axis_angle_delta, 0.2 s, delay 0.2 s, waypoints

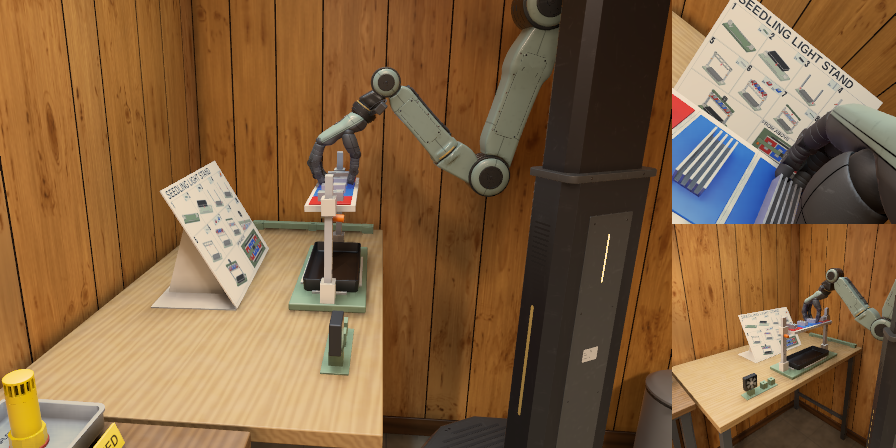R 272 432 254, -2 -3 -100, 48 88 -3, 52, tips 20 20 149, 27 91 150, 5 91 150, -17 85 146. Base. Camera -894 966 489, 88 -40 -27, -41 -91 1

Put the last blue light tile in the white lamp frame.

position: 0.0 0.0 0.1; rotation: 0.95 -0.32 -0.03 0.3; gripper: 6.2; thumb: 0.0 -0.6 0.0; index: 0.0 0.7 0.0; middle: 0.0 0.6 0.0; ring: 0.0 0.7 0.0
base: 0.0 0.0 0.0
